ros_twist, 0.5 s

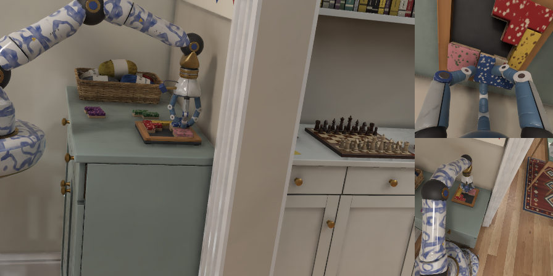R 634 -136 49, 1 -1 -100, 55 83 0, 32, tips 0 -24 147, 21 12 146, -21 11 146. Base. Camera -399 -1575 541, 59 75 -29, 80 -59 12

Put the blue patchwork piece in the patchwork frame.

twist: {linear: {x: 0.000, y: 0.000, z: -0.001}, angular: {x: 0.00, y: 0.00, z: 0.00}}
gripper: {position: 0.035}
thumb: {thumb_x: 0.000, thumb_y: -0.009, thumb_z: 0.003}
index: {index_x: 0.012, index_y: 0.009, index_z: 0.004}
middle: {middle_x: -0.011, middle_y: 0.008, middle_z: 0.003}
cmd_vel: {linear: {x: 0.000, y: 0.000}, angular: {z: 0.000}}
